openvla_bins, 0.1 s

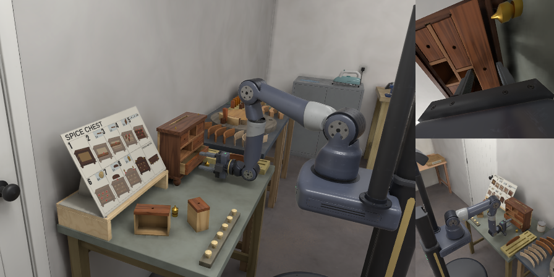R -26 98 1473, -92 -18 34, -5 94 35, 55. Base. Camera 685, 5 -94 -35

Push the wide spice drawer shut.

128 128 128 128 128 128 57 128 128 128
